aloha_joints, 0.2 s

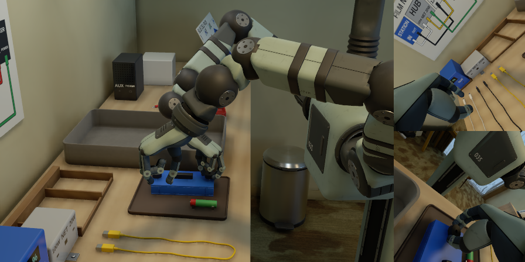R joints 133 13 40 99 14 -68 -135, 384 -53 52, -1 0 -100, -89 46 1, 18, tips 12 25 104, 20 55 105, 6 56 105, -8 36 47. L joints 164 41 39 106 59 -19 -32, 499 269 221, 0 0 -100, -100 0 0, 11, tips 13 -23 104, 13 -56 105, 5 -37 62, -8 -34 56. Torso joints 556. Base. Camera 470 987 630, -5 -91 -40, -100 5 1
[2.855, 0.721, 0.679, 1.847, 1.032, -0.332, -0.566, 0.14, 0.013, -0.023, 0.104, 0.013, -0.056, 0.105, 0.005, -0.037, 0.062, -0.008, -0.034, 0.056, 2.314, 0.225, 0.696, 1.736, 0.249, -1.184, -2.358, 0.22, 0.012, 0.025, 0.104, 0.020, 0.055, 0.105, 0.006, 0.056, 0.105, -0.008, 0.036, 0.047, 0.556, 0.000, 0.000, 0.000]

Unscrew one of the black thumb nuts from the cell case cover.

[2.855, 0.721, 0.680, 1.847, 1.032, -0.333, -0.567, 0.14, 0.013, -0.023, 0.104, 0.012, -0.057, 0.106, 0.005, -0.037, 0.062, -0.008, -0.034, 0.056, 2.373, -0.043, 0.545, 1.623, 0.127, -1.395, -2.718, 0.04, 0.012, 0.036, 0.101, 0.019, 0.050, 0.103, 0.005, 0.049, 0.103, -0.008, 0.036, 0.047, 0.556, 0.000, 0.000, 0.000]
